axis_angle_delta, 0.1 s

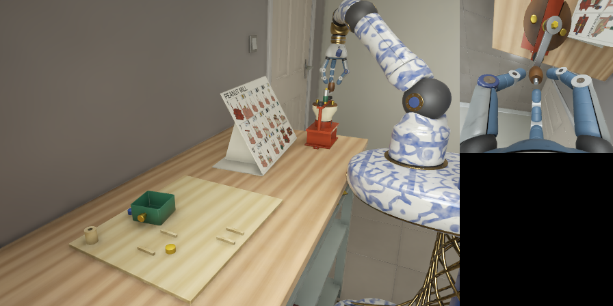R 411 -443 249, 5 6 -100, 98 -19 4, 40, tips 0 -28 147, 24 14 147, -24 14 146. Base. Camera 73 1028 475, 47 -81 -35, -87 -49 -2

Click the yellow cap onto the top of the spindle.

position: -0.1 0.1 2.8; rotation: 0.79 -0.09 -0.61 0.1; gripper: 4.0; thumb: 0.0 0.0 0.0; index: 0.0 0.0 0.0; middle: 0.0 0.0 0.0
base: 0.0 0.0 0.0
